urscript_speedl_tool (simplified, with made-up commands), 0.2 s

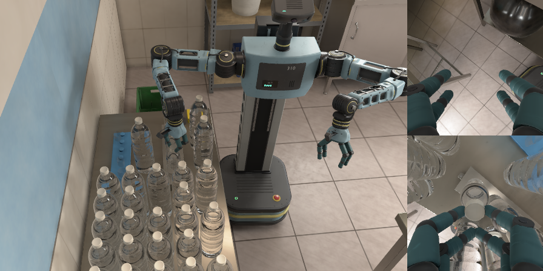R -99 1142 1035, 0 100 0, -70 0 71, 23, tips 18 -20 130, 19 19 131, -19 5 126, -19 -5 126. L 510 1078 911, -6 91 -41, -67 27 69, 71, tips 19 43 131, 19 -44 131, -19 -44 131, -19 44 131. Base. Camera 1371, 1 72 69, 100 -1 0

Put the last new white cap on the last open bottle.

right: speedl(in_tool([0.006, 0.000, -0.014, -0.01, 0.00, -0.02]), a=5)
right: rq_move(196)
right: set_thumb([0.002, -0.057, 0.015])
right: set_index([0.000, 0.081, 0.026])
right: set_middle([0.000, 0.057, 0.024])
right: set_ring([0.000, -0.052, 0.024])
left: speedl(in_tool([0.003, 0.002, 0.001, 0.00, 0.00, 0.00]), a=5)
left: rq_move(95)
left: set_thumb([0.000, 0.000, 0.000])
left: set_index([0.000, 0.000, 0.000])
left: set_middle([0.000, 0.000, 0.000])
left: set_ring([0.000, 0.000, 0.000])
set_base([0.000, 0.000, 0.00])
